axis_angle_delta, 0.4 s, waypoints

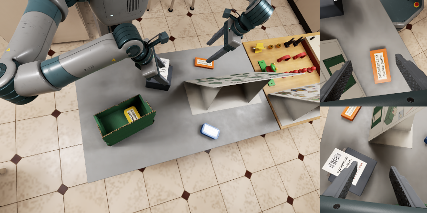R 524 14 174, 13 51 -85, 97 -25 0, 70. L 481 302 129, -15 -22 -96, -84 55 0, 95. Base. Camera 773 -219 769, -20 25 -95, 44 89 14

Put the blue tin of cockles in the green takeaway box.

right position: 0.0 -0.1 0.0; rotation: 0.93 -0.32 -0.17 0.1
left position: 0.0 -0.1 0.0; rotation: 0.87 -0.48 -0.09 0.1
base: 1.8 3.4 -0.6
